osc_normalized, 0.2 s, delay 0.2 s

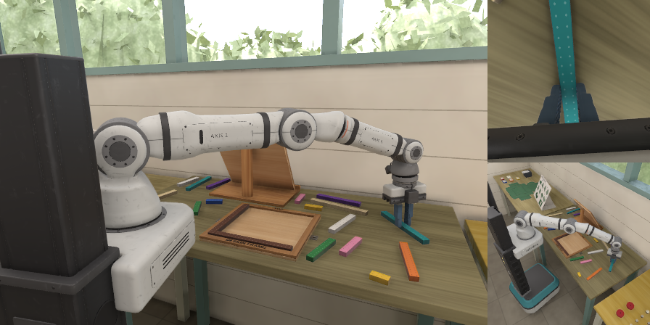R 461 -666 20, 2 -6 -100, 37 -93 6, 20. Base. Camera -539 -412 440, 94 23 -24, 23 -97 -2

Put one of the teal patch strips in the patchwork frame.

[-0.003, 0.050, 0.099, 0.009, 0.001, -0.028, 0.99, 0.000, 0.000, 0.000]
